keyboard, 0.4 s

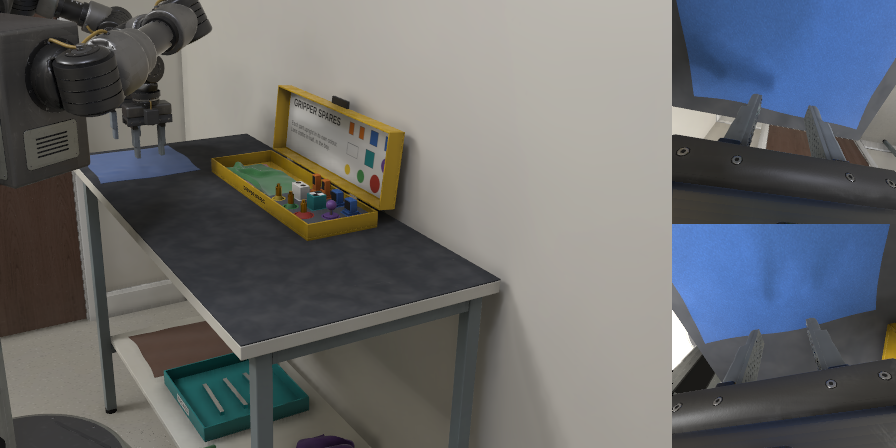R -449 576 1947, 0 100 0, 87 0 50, 49. L -546 576 2115, 0 100 0, -87 0 -50, 49. Base. Camera 1436, 1 36 93, 100 -2 0

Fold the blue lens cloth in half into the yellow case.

R> a1 f21 L> f21 w1
